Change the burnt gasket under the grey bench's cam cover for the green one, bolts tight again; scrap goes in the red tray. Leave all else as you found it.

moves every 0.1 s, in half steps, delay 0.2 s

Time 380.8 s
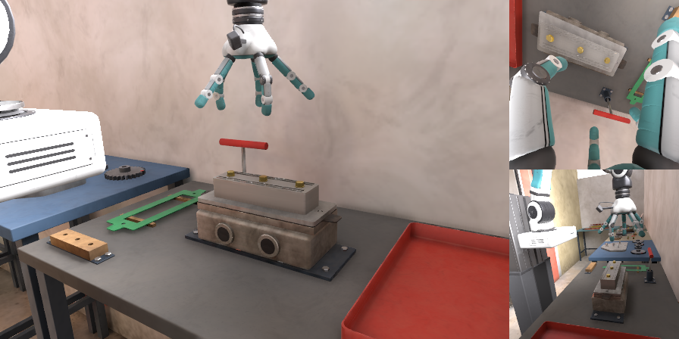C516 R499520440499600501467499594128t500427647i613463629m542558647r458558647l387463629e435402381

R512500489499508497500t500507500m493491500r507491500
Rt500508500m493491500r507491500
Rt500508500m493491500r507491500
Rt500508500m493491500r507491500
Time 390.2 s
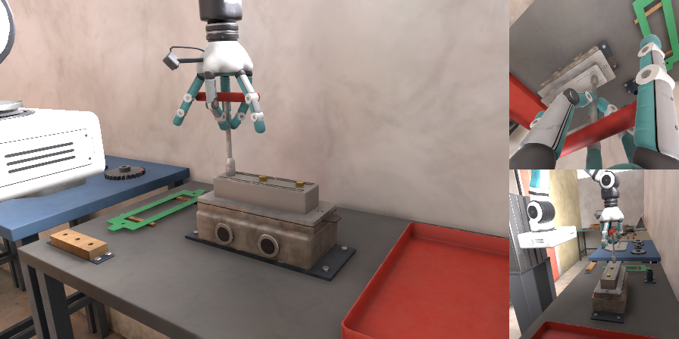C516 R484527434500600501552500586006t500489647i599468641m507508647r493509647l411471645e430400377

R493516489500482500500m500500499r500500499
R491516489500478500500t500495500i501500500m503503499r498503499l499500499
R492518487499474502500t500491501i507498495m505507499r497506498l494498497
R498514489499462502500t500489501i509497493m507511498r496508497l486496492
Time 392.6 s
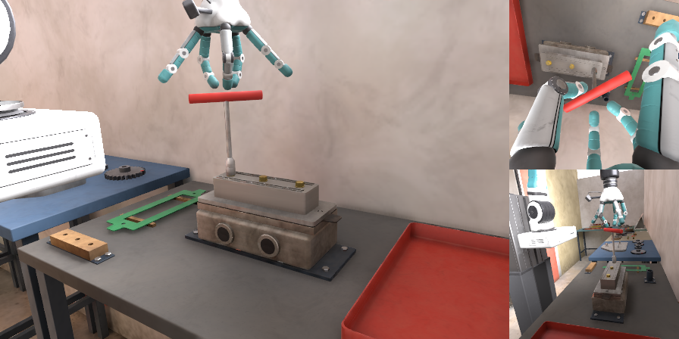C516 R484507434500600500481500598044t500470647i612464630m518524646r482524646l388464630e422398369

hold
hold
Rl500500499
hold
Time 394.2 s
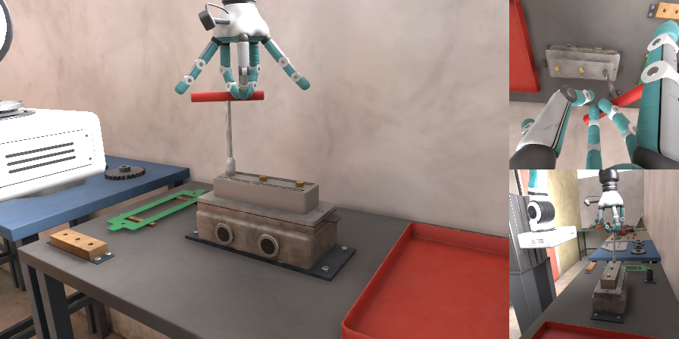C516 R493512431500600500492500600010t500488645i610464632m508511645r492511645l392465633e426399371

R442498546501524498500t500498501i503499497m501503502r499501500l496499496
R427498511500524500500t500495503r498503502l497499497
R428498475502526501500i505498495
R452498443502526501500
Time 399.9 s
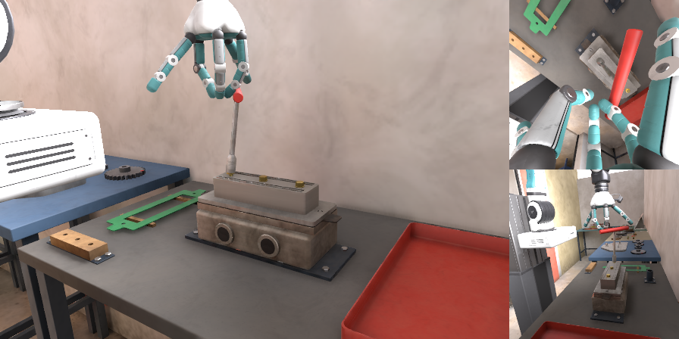C516 R481511426500600500573500432016t500484646i612463629m509514646r491512646l387464629e418397364

R514478515502466501500r495507500
R536486519500440500500
R547494523500422500500
R549502523500416500500
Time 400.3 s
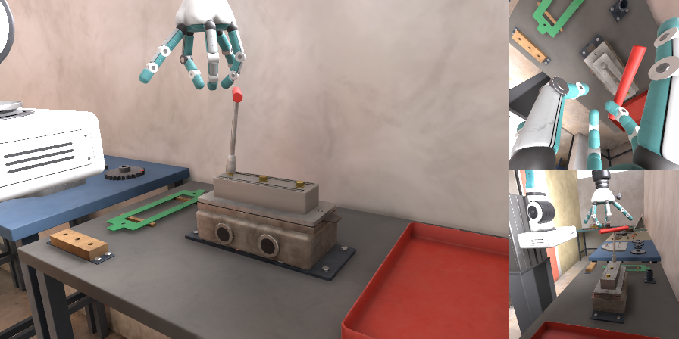C516 R479507429500600500580500441041t500471646i612463629m517523646r484522646l387464629e416397363

R542516519500428500500
R528526512500448500500
R502526505500472500500
R482520498
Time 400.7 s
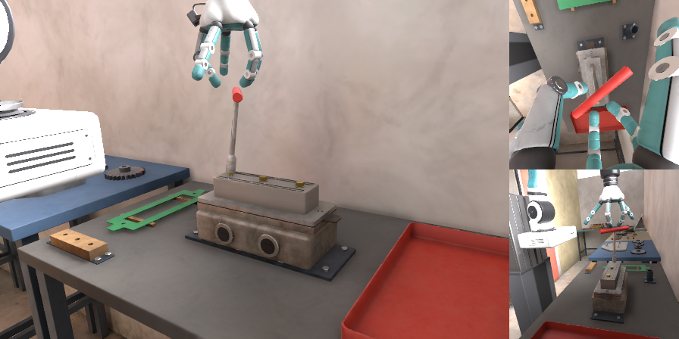C516 R489508434500600500600500494044t500470646i612463629m517524646r482524646l387464629e424398370

R474512495
R474504495
R476504496
R480510495
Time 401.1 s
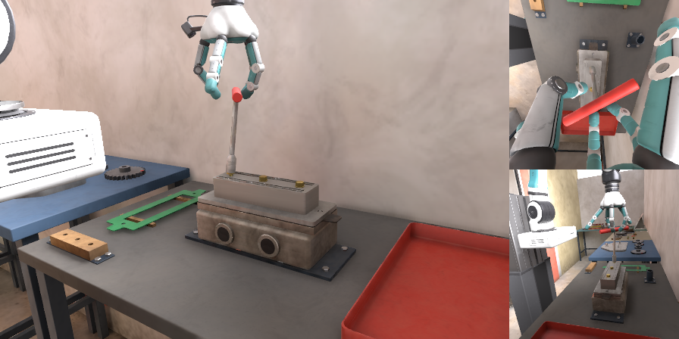C516 R487512434500600500600500507044t500470646i612463629m518524646r482524646l387464629e425399372

R491526497
R503540499
R511550499
R511550498
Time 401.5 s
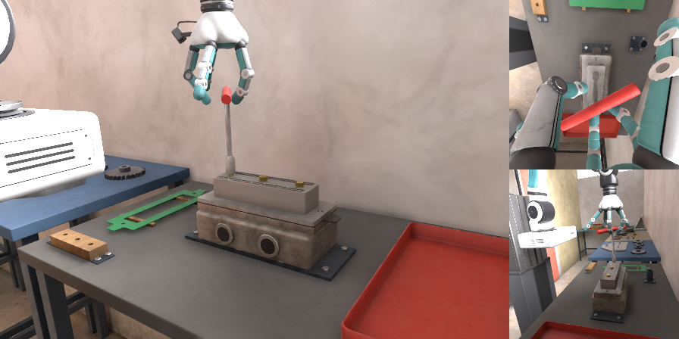C516 R483517434500600500600500507044t500470646i612463629m518524646r482524646l387464629e425399373

R507530498
hold
hold
hold
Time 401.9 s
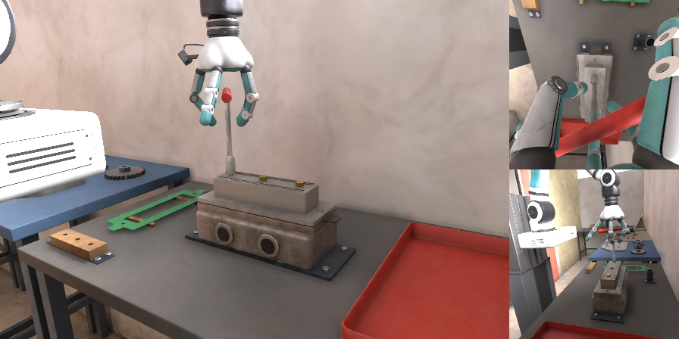C516 R485525434500600500600500507044t500470646i612463629m518524646r482524646l387464629e429400376

hold
hold
Rt500502500m499498500r501499500
R500498500t500504500m498496500r502497500
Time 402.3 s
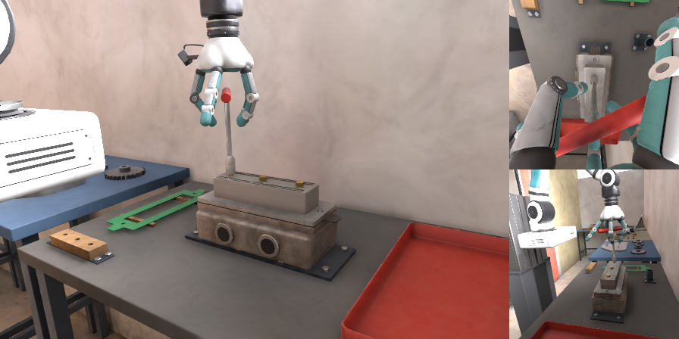C516 R485525434500600500600500507044t500470646i612463629m518524646r482524646l387464629e429400376

Rt500504500
Rt500504500m497496500r503497500
Rt500504500m497496500r503497500
Rt500504500r503497500
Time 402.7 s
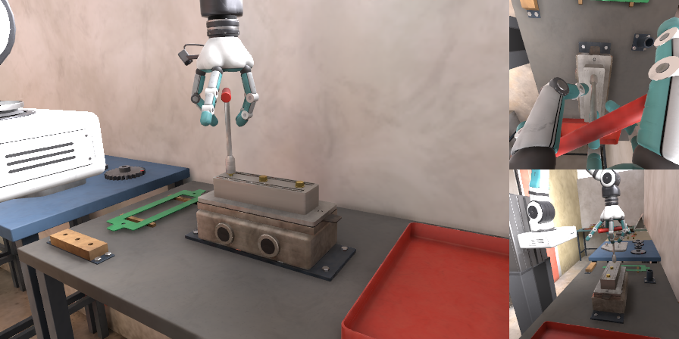C516 R485525435500600500600500507038t500473646i612463629m516522646r484522646l387464629e429400376

Rt500504500m497496500r502496500
Rt500504500m497496500r502496500
Rt500504500m497496500r502496500
Rt500504500m497496500r503496500
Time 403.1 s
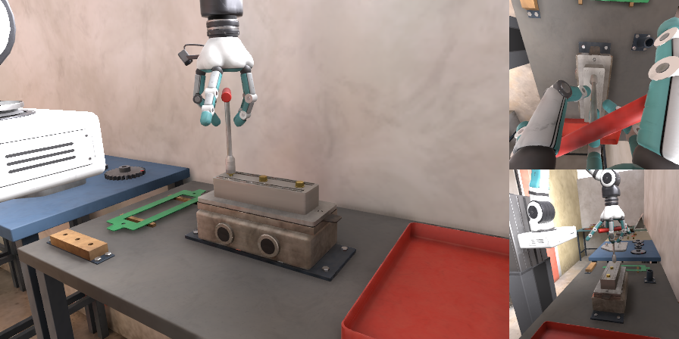C516 R485525435500600500600500507029t500478646i612463629m513518647r487519646l387464629e429400376

Rt500504500m497496500r503496500
Rt500504500m497496500r503496500
Rt500504500m497496500r503496500
Rt500504500m496496500r503496500
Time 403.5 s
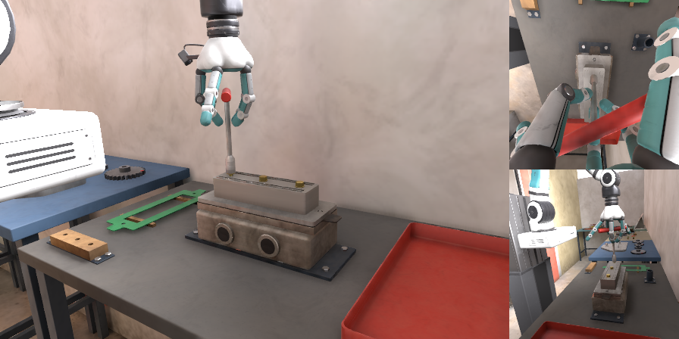C516 R485525435500600500600500507018t500483646i612463629m510513647r489514647l387464629e429400376

Rt500504500m496496500r503496500
Rt500505500m496495499r503496499
Rt500499500m497496500r504495499
Rt500504498m497495497r503497498
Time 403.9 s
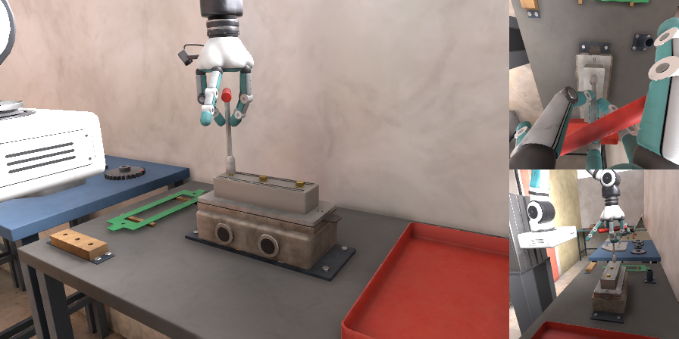C516 R485525435500600500600500507008t500488647i612463629m507509648r492510647l387464629e429400376

Rt500513492i496501503m493490492r507491493l505501504
Rt500521486i494502505m489486487r510487489l506502505
Rt500522485i494502505m488484487r511486488l506502505
Ri494502505l506502505
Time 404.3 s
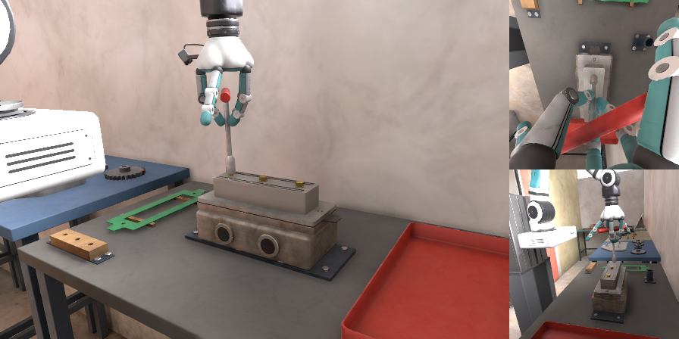C516 R485525435500600500600500507005t500488647i612463630m506507647r494508647l388464630e429400376

Rt500520486i494502505r511485488l506502505
Ri494502504l506502504
Ri494502504r510485488l506502504
R499496497i494502504l506502504
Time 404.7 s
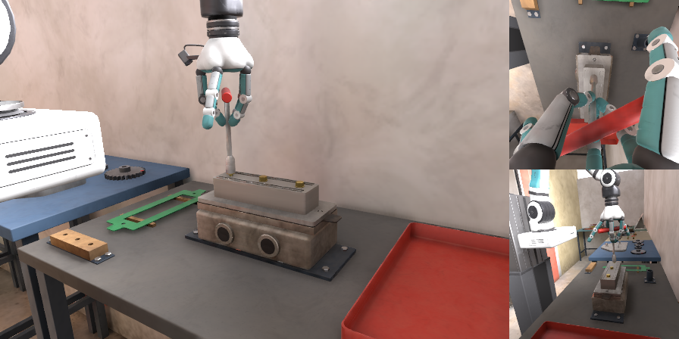C516 R485525435500600500600500507003t500489646i604466636m505507647r494508646l396466636e429400377

Ri494502504l507502504
Ri493502504l507502504
Ri493502504l507502504
Ri494502503l506502503
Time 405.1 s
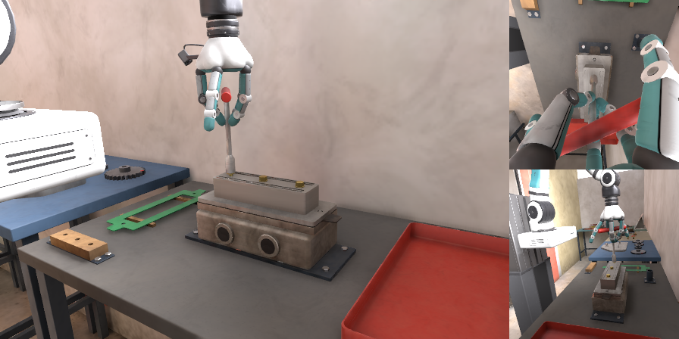C516 R485525435500600500600500507003t500489646i597468641m505507647r494508646l403469641e429400376

R499498497500484500500
R499498496500456500500
R499498496500430500500
R501496498500410500500
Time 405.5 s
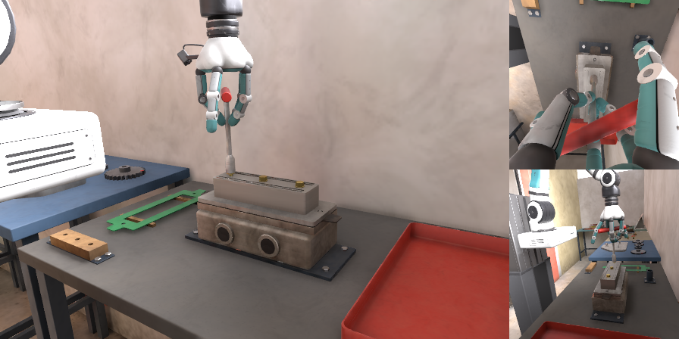C516 R484525435500600500599500511003t500489646i590470644m505507647r494508646l410471645e429400376

R501496498500398500500
R499498497500396500500
R499498497500396500500
R499496497500396500500
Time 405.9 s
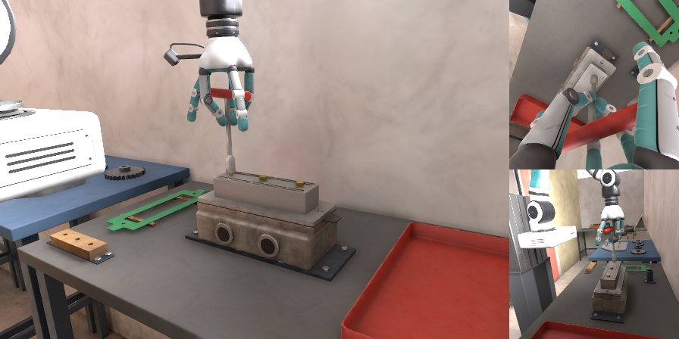C516 R485525435500600500572500569003t500489646i590470645m504507647r493508646l411471645e429400376

R499496497500402500500
R499498497500408500500
R499494497500432500500
R499486497500466500500
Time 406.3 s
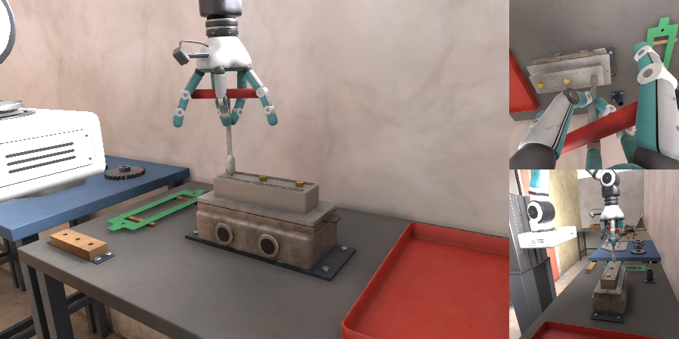C516 R484525435500600500503500600003t500489646i590470645m505507647r493508646l411471645e429400376

R506476494500494500500
R518470485500512500500
R537474473500530500500
R559488459500546500500
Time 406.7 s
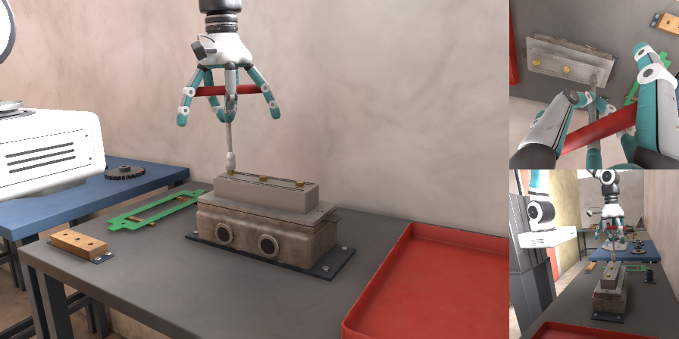C516 R485523434500600500472500596003t500489646i590470645m505507647r493508646l411471645e428400375

R572498451500556500500m490484488
R575500448500558500500
R573498447500558500500
R573498447500558500500
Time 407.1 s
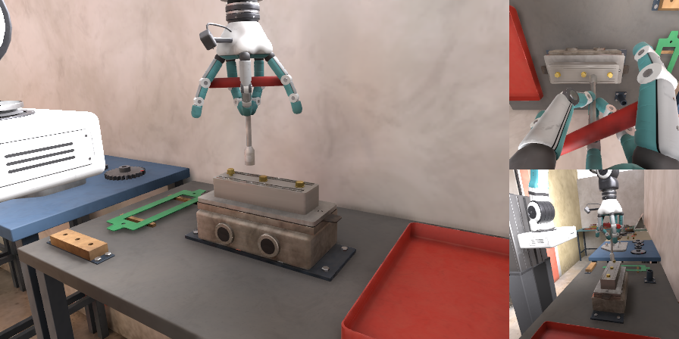C516 R496520427500600500503500600003t500489646i590470645m505507647r493508646l411471645e431400374

R567504453501552498500
R554514461499542497500
R534516474498528499500
R514506490500512500500
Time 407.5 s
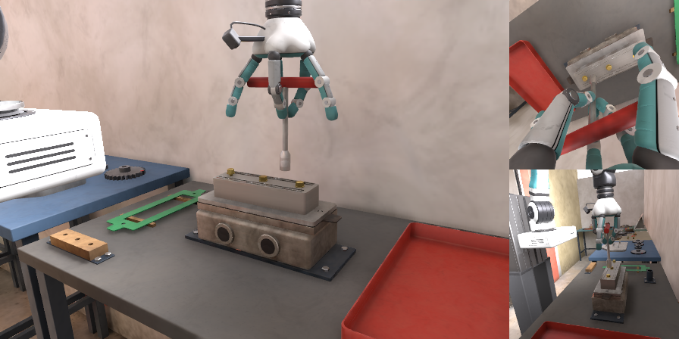C516 R512520416499600501545500589003t500489646i590470645m505507647r493508646l411471645e438402374

hold
R496496499499500497500
hold
hold
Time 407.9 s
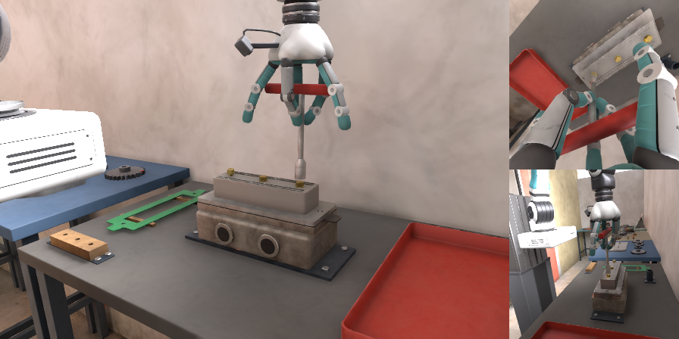C516 R517523413499600500556500583003t500489646i590470645m505507647r493508646l411471645e442403375

R496504499
R494512498500498500500
R497516497502486501500
R499514497502474501500
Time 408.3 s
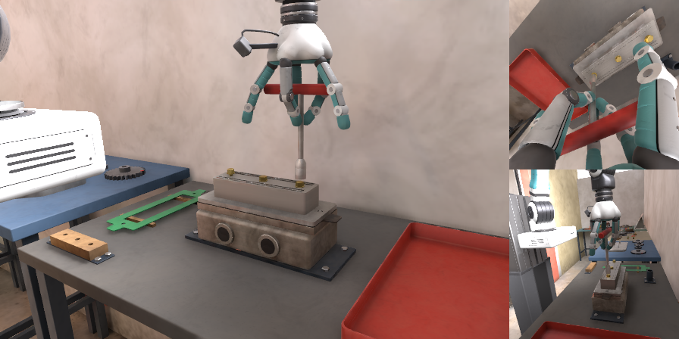C516 R517523413500600500556500583003t500489646i590470645m505507647r493508646l411471645e442403375

R499506497500482500500
hold
hold
hold
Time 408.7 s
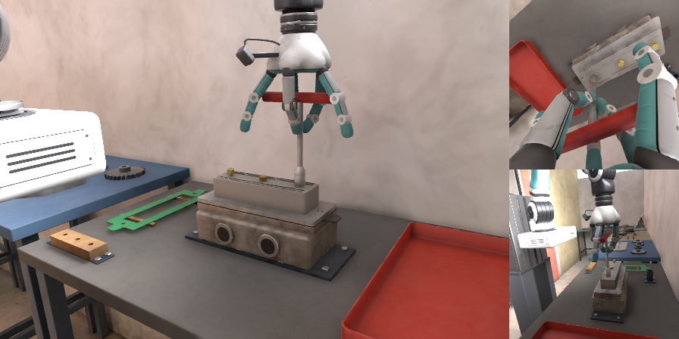C516 R517526413500600500546500589003t500489646i590470645m505507647r493508646l411471645e443404375

R498504495500502500500t500510494m495492495r506492495
R496508492500504500500t500501500m500499500r500499500
R496510492500504500500t500499500m500501500r500501500
R495514490500504500500m500501500r499501500
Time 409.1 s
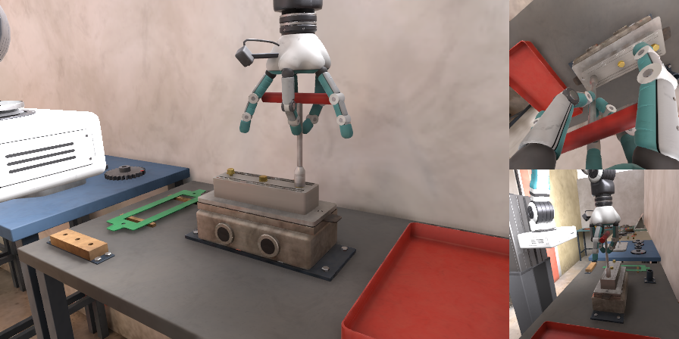C516 R516527412500600500547500588004t500489646i590470645m505507647r493508646l411471645e443404375

R495516490500496500500t500499499m500500499
R493518489500486500500t500498500m500500499r500500499
R491520489499480502500t500495500i502500499m502503498r498502498l498500499
R491518489499474502500t500491501i511497494m506507498r497505498l490497494
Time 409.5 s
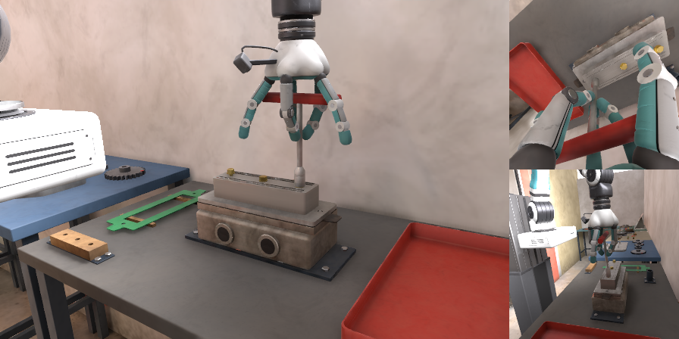C516 R516529411501600500546499589010t500488646i590470645m507510648r491511648l411471645e444404375

R495512490500462500500t500489500i513496492m508511497r496507497l485496491
R501504492500448500500t500488500i513496492m510514497r495510497l478493485
R506498496500442500500t500490500i511496492m508511500r494511498
R508498496500436500500i509497494m508506501r496507500l487498489
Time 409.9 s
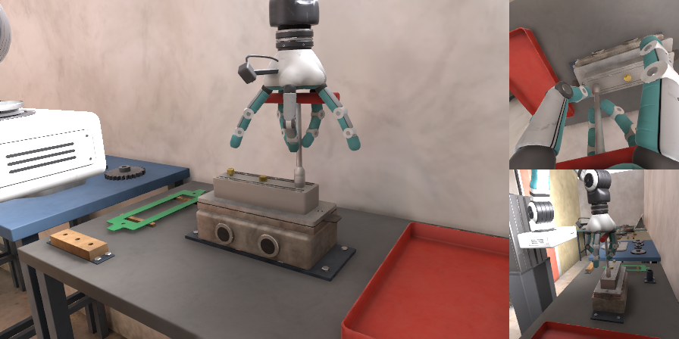C516 R515533409500600500523499597029t500478646i600468639m512518645r485518646l400467639e445404375

R508500496498432499500i507498494m506502502r499502502l489499489
R505498498498438499500i505499496m502500502r501498502l497500497
R504498499500454500500i503499497l500500499
R502494501503476499500m498497500l501500501
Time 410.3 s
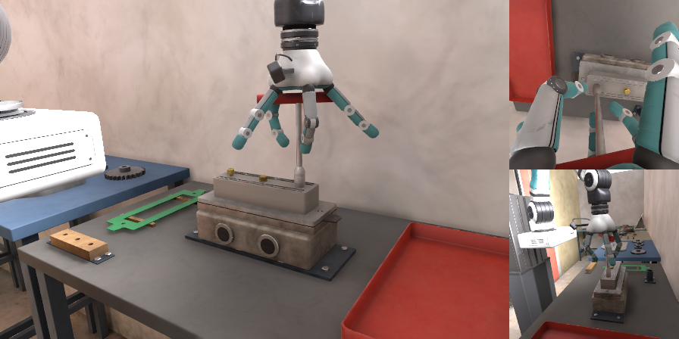C516 R517533409500600500477500597048t500470646i610464631m520527646r481526646l386463628e446405375

R498478506501508498500m497497500
R496456511500534500500
R497430514500530500500
R498412512500516500500
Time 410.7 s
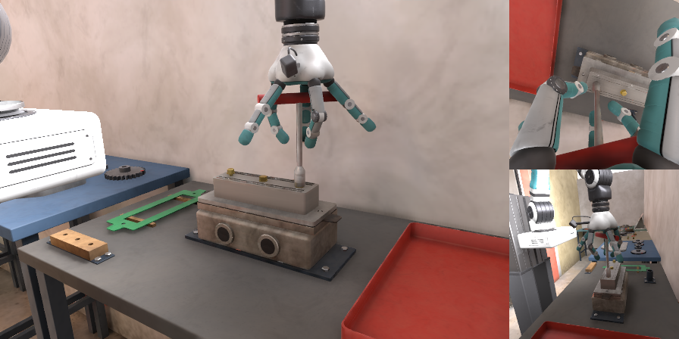C516 R517530410500600500470500595045t500470646i612463629m519525647r482524647l389464630e445404375

R497408508
R497418503
R499452502
R500484500
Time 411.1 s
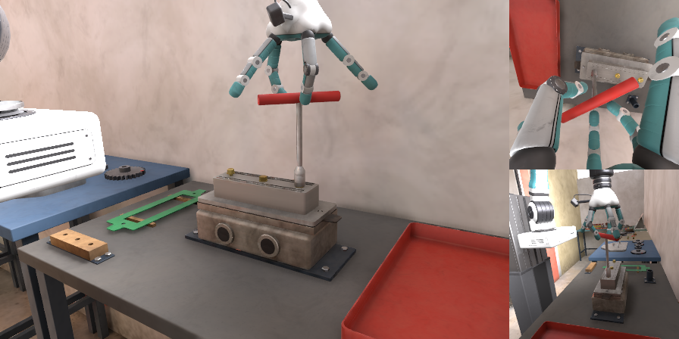C516 R517511412500600500481500598044t500470646i613463629m518524647r483524647l388464630e437401372

hold
hold
R499500497500502500500
hold
